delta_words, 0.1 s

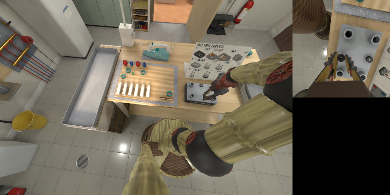R 456 687 294, 0 100 0, -10 0 100, 25. Base. Camera 797, 0 92 39, 100 0 0

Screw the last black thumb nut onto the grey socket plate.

R down 2 tipaway 0 close 24
